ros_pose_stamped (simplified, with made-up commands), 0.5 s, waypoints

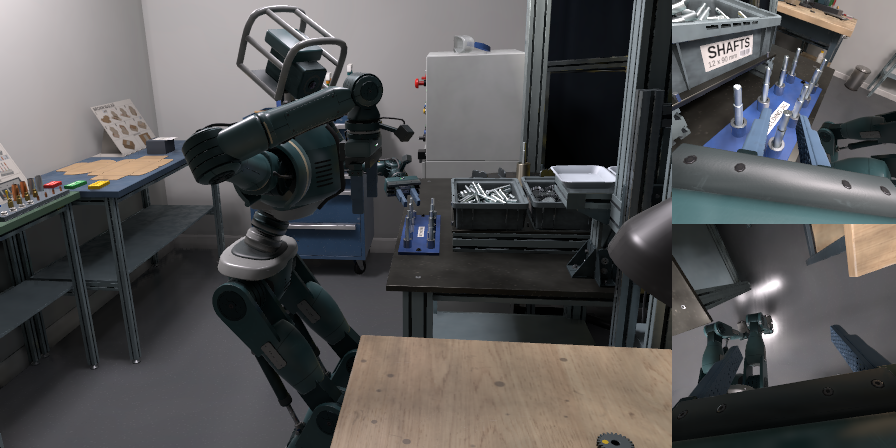R 309 -368 1098, 0 0 -100, 0 -100 0, 110. L 280 369 885, 44 -84 -31, -89 -47 1, 32. Base. Camera 575 -1472 1410, -27 91 -30, 96 27 -4
right_pose: {position: {x: 0.3091, y: -0.3680, z: 1.0979}, orientation: {x: 1.000, y: 0.000, z: 0.000, w: 0.000}}
right_gripper: {position: 0.1100}
left_pose: {position: {x: 0.2803, y: 0.3691, z: 0.8852}, orientation: {x: 0.695, y: -0.418, z: 0.500, w: 0.305}}
left_gripper: {position: 0.0322}
base: {forward: 0.0000, left: 0.0000, turn_left: 0.000}

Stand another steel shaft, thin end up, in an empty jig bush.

right_pose: {position: {x: 0.3090, y: -0.3680, z: 1.0978}, orientation: {x: 1.000, y: 0.000, z: 0.000, w: 0.000}}
left_pose: {position: {x: 0.2922, y: 0.3720, z: 0.9436}, orientation: {x: 0.811, y: -0.281, z: 0.363, w: 0.362}}
base: {forward: -0.0001, left: 0.0001, turn_left: 0.000}
